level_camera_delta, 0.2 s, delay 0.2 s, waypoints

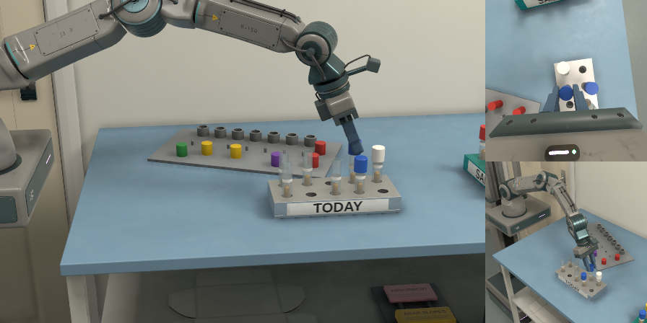R 219 524 1378, 38 93 2, 3 1 -100, 25. Base. Camera 1492, -1 38 93, 100 1 0

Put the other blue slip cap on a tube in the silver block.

R500513500500500500497 B500500500
